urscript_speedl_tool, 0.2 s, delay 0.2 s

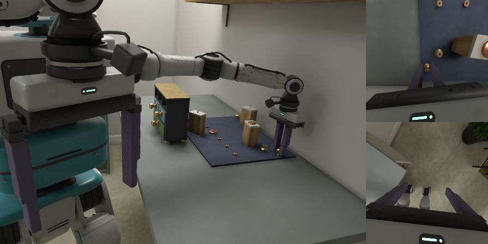R -116 237 319, 0 100 0, -70 0 -72, 128. L 402 469 974, 0 100 0, -44 0 90, 23. Base. Camera 497, 2 36 93, 100 -6 0

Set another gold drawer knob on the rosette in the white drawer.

speedl(in_tool([0.000, 0.000, 0.000, 0.00, 0.00, 0.00]), a=5) # right
rq_move(0) # right
speedl(in_tool([0.002, 0.006, -0.205, 0.00, -0.01, -0.09]), a=5) # left
rq_move(232) # left
set_base([0.000, 0.000, 0.00])
